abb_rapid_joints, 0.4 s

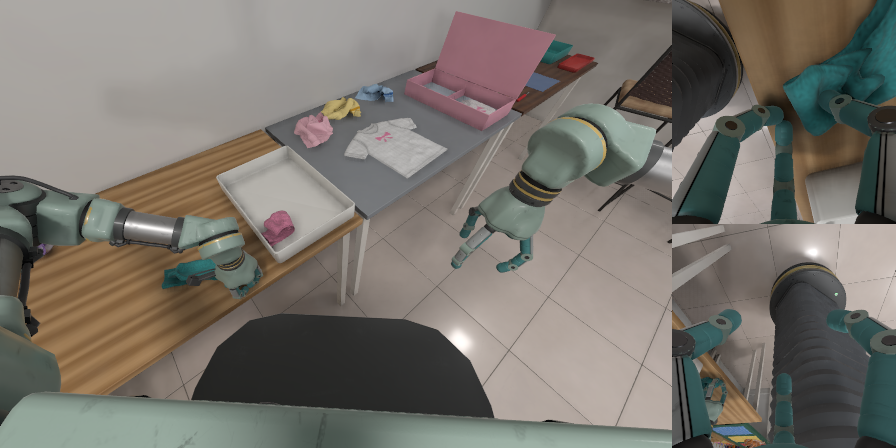R joints 90 62 -87 124 -114 106 26, 377 -259 1000, -10 14 -98, -99 -6 10, 89, tips 0 -53 147, 46 26 146, -46 26 147. L joints 81 49 -119 122 -143 80 117, 376 258 796, 5 8 -100, 53 84 9, 27, tips 0 45 146, 8 -5 147, -8 -5 147. Torso joints 398. Base. Head 3 52. Camera 101 3 1426, 62 3 -79, 5 -100 0
T_ROB_R: MoveAbsJ [89.6,61.5,-87.0,123.6,-113.5,106.4,25.6], vmax, fine, tool0;
T_ROB_R: g_MoveTo 89.5;
T_ROB_R: Set_thumb [0.0,-52.8,146.8];
T_ROB_R: Set_index [45.6,26.4,146.4];
T_ROB_R: Set_middle [-45.7,26.3,146.8];
T_ROB_L: MoveAbsJ [80.8,49.2,-118.6,121.7,-142.7,80.4,116.8], vmax, fine, tool0;
T_ROB_L: g_MoveTo 26.7;
T_ROB_L: Set_thumb [0.0,44.9,146.2];
T_ROB_L: Set_index [8.3,-4.6,146.8];
T_ROB_L: Set_middle [-8.2,-4.9,146.7];
Set_torso [397.8];
Set_base [0.0,0.0,0.0];
Set_head [2.8,51.6];

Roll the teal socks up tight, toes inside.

T_ROB_R: g_MoveTo 90.0;
T_ROB_R: Set_thumb [0.0,-53.1,146.8];
T_ROB_R: Set_index [45.6,26.9,146.2];
T_ROB_R: Set_middle [-45.8,26.9,146.7];
T_ROB_L: MoveAbsJ [81.0,49.5,-118.9,121.3,-143.4,80.6,116.4], vmax, fine, tool0;
T_ROB_L: g_MoveTo 22.5;
T_ROB_L: Set_thumb [0.0,38.3,146.2];
T_ROB_L: Set_index [8.2,-4.5,146.8];
T_ROB_L: Set_middle [-8.0,-4.9,146.7];
Set_base [0.1,0.0,0.0];
